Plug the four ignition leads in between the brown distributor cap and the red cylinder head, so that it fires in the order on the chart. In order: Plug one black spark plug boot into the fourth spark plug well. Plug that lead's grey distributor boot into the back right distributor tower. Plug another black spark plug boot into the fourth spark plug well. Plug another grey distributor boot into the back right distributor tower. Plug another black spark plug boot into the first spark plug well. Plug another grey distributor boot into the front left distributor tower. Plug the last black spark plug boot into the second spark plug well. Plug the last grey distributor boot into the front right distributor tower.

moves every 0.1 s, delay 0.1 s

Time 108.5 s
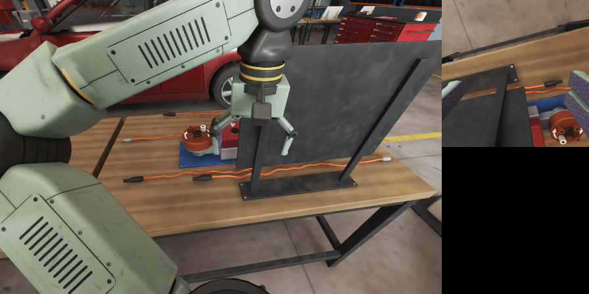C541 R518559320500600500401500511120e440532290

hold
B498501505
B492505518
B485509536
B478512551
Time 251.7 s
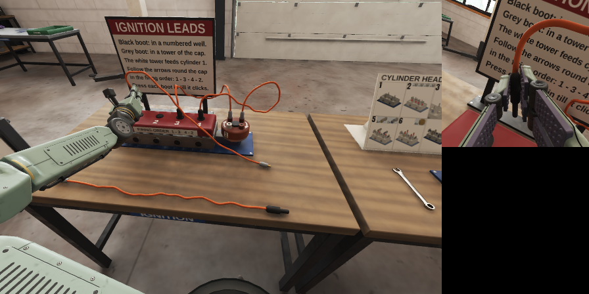C541 R419570415485489598593466511012e421551268

R494500494506503517500
R495503495502507517500
R496510497497510514500e494517490
R498515501492511511500e497510495
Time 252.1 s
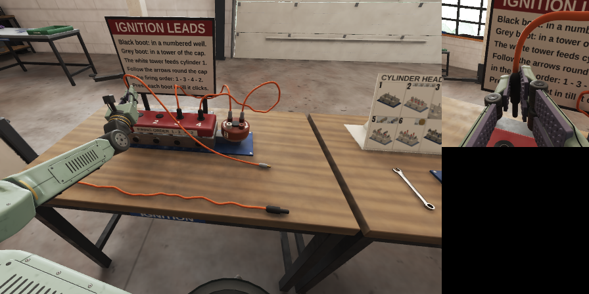C541 R416571413495480598599490503012e418560265

R499517503489509508500e500500500
R500517504489507505500
R501513504491505503500
R500509503492503502500
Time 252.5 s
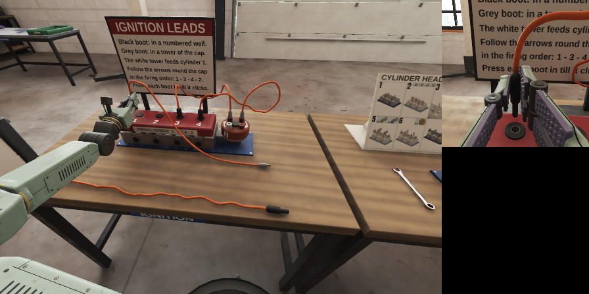C541 R416577414509495599600499491012e419558266

R500504501
hold
hold
hold
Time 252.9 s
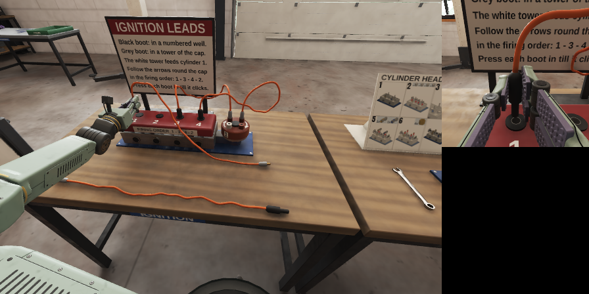C541 R416579415510500599599500490016e420555267

hold
hold
hold
hold
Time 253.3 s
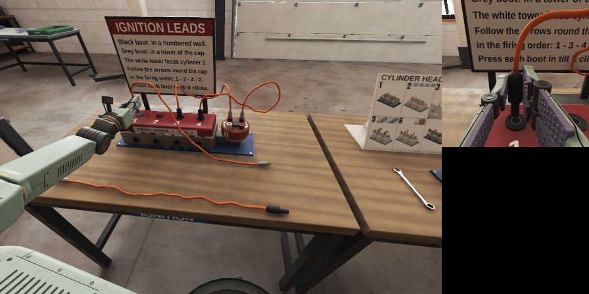C541 R416579415510500599599500490018e420555267

hold
R500501501
R500503501499500500500
R500504501
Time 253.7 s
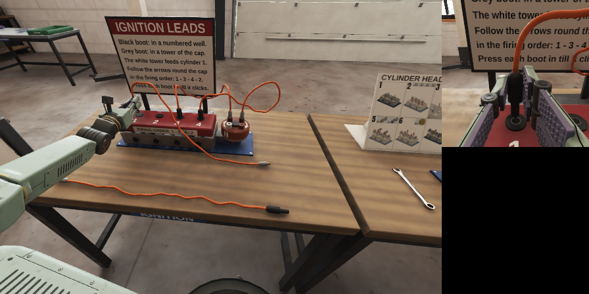C541 R416580415510500599599500490018e420555267

R500504501499500499500
R500504501
R501504501
R500505500
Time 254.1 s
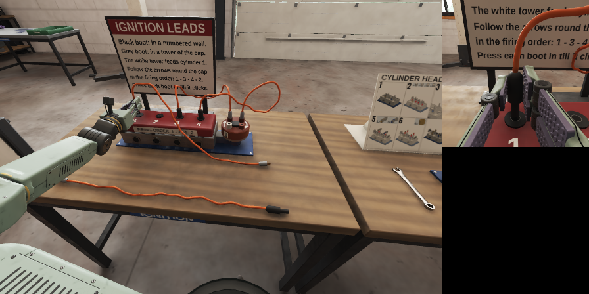C541 R416581415510501599599499490018e420555268

R500505500
R500505500
R500506500
R500508500499500500500
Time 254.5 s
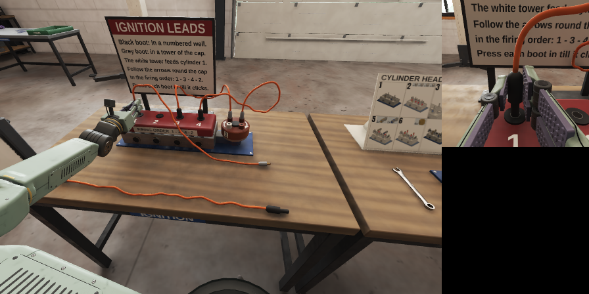C541 R416583415510500599599499490018e419557268

R500510501
R500507500
R500508501
R500509501
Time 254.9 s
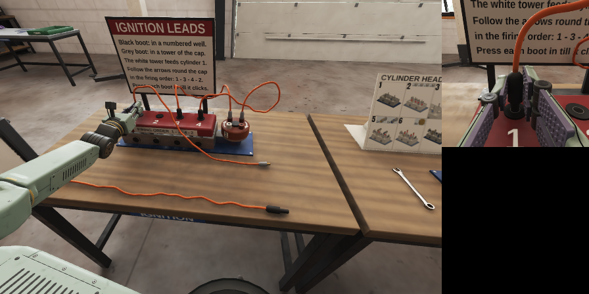C541 R416585415510501599599499490018e419558268

R500508501499500500500
R500509501
R500511501498500500500
R500512501
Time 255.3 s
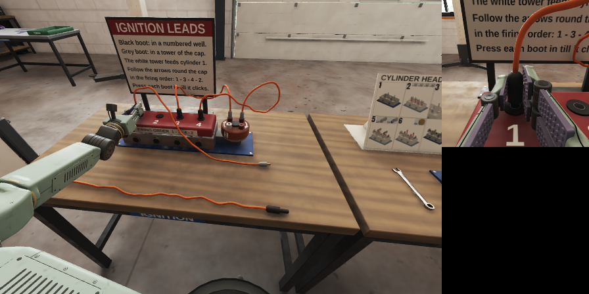C541 R416587415510501599599499490018e419560269

R500514501
R500516501
R500515501
R500510501
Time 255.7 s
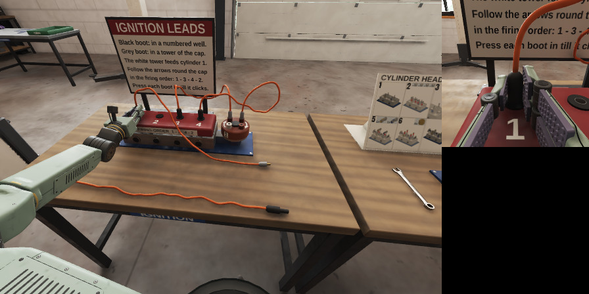C541 R416589415511501599599500489018e418561269

R500507501498500500500
R500505501
R500502501499500500500
R500500501
R500498501
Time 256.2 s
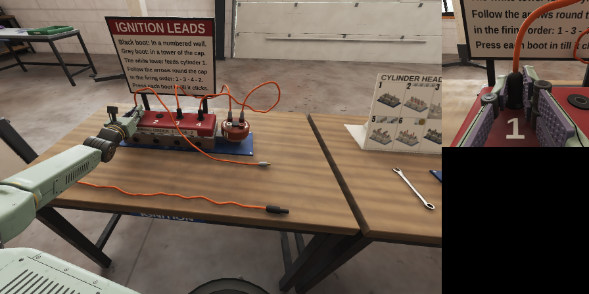C541 R416588415511501599599500489018e419561268

hold
hold
hold
R500498501500500500513
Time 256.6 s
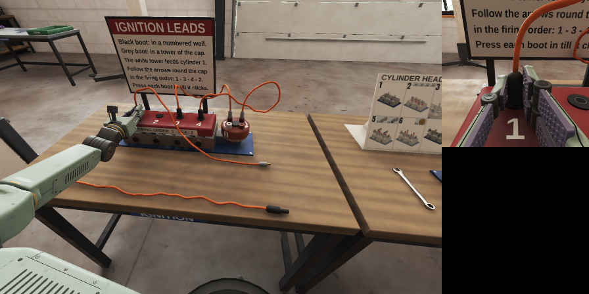C541 R416588415511502599599499489018e419560268

R500498500
R500498500
hold
hold
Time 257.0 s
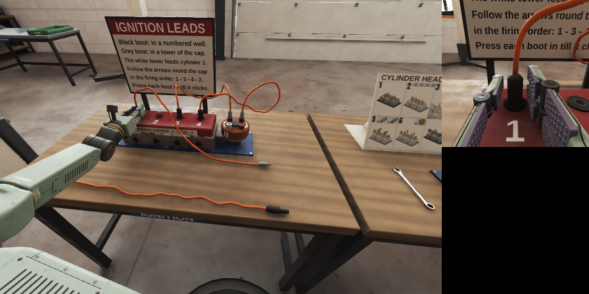C541 R416588415511502599599499489031e419560268

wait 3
R499500495
R497499485502500500500
R497499474504500499500
R500500463507499496500
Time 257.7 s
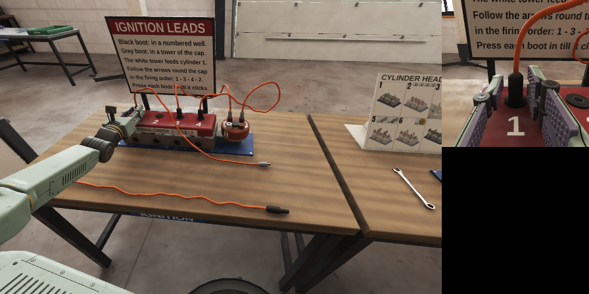C541 R415588411510500599599500490031e417561262

R505499460509497492500
R509497460509495488500
R515497466507494486500e498517467
R520500470504492484500
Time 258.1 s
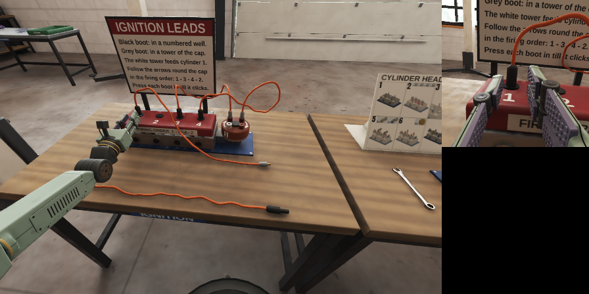C541 R418587394504487599599487495031e415571245

R523504474501491484500
R523508478498491484500
R525512483496491484500
R527514487495491484500
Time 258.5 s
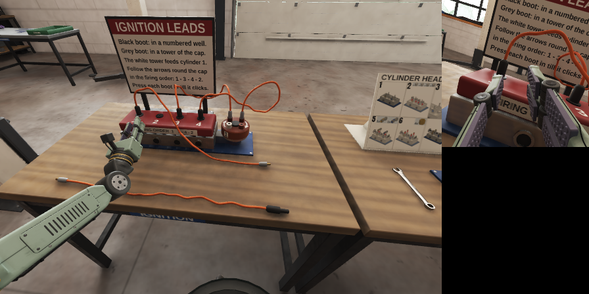C541 R427589384488488599593464507031e416564241

R528515490494491485500
R530516492492491486500e503480522
R531516494491491486500e504480527
R533516495491491487500
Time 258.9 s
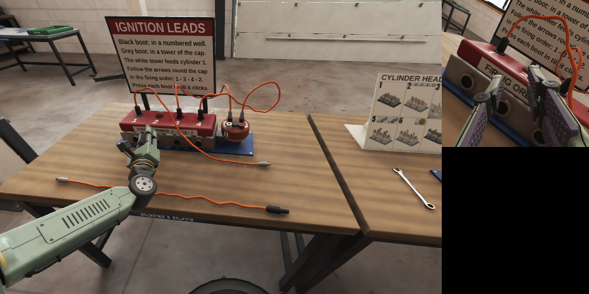C541 R440595379473502596581447523031e417557249

R535516496490491487500
R536514497489492487500
R538512497488492487500
R540511497488493487500
